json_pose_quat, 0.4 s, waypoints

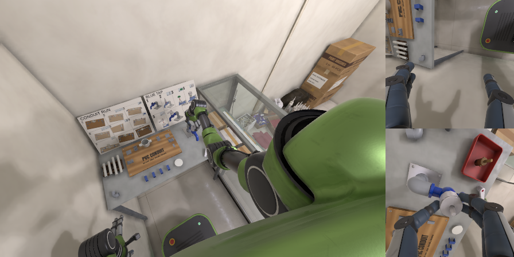R 650 -348 141, -15 -6 -99, -89 -43 16, 32, tips 0 -25 144, 12 24 146, -12 24 146. L 243 221 194, 43 0 -90, -90 0 -43, 126, tips 0 75 145, 12 -74 147, -12 -74 147. Camera 98 -36 983, 52 -29 -80, -48 -88 0
{"right": {"position": [0.650, -0.348, 0.141], "rotation": [0.068, 0.843, -0.531, -0.047], "gripper": 0.032, "thumb": [0.000, -0.025, 0.144], "index": [0.012, 0.024, 0.146], "middle": [-0.012, 0.024, 0.146]}, "left": {"position": [0.243, 0.221, 0.194], "rotation": [0.158, -0.689, 0.690, -0.156], "gripper": 0.126, "thumb": [0.000, 0.075, 0.145], "index": [0.012, -0.074, 0.147], "middle": [-0.012, -0.074, 0.147]}}

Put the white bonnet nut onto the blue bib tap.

{"right": {"position": [0.650, -0.348, 0.142], "rotation": [0.072, 0.843, -0.531, -0.047], "gripper": 0.037, "thumb": [0.000, -0.028, 0.145], "index": [0.012, 0.027, 0.146], "middle": [-0.012, 0.028, 0.146]}}
